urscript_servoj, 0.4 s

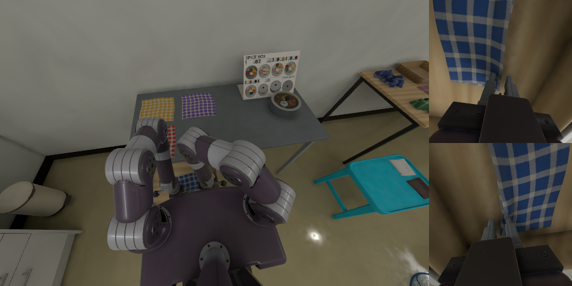R joints -47 47 48 98 1 -13 -45, 231 -10 711, 1 0 -100, 100 0 1, 23. L joints -8 54 43 113 0 -29 -81, 235 163 712, -1 0 -100, -100 0 1, 22. Torso joints 725. Base. Head -10 58. Camera 10 -11 1586, 52 -9 -85, -17 -99 0
servoj([-0.8124, 0.8273, 0.8384, 1.7022, 0.0214, -0.2334, -0.7787]) # right
rq_move(193) # right
servoj([-0.1437, 0.9367, 0.7569, 1.9655, -0.0070, -0.5111, -1.4221]) # left
rq_move(194) # left
set_torso([0.725])
set_base([0.000, 0.000, 0.0000])
set_head([-0.1733, 1.0124])

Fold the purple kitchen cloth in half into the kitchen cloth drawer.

servoj([-0.8468, 0.8194, 0.8573, 1.7195, 0.0067, -0.2655, -0.7301]) # right
rq_move(165) # right
servoj([-0.1517, 0.9375, 0.7801, 1.9788, -0.0087, -0.5470, -1.4126]) # left
rq_move(166) # left
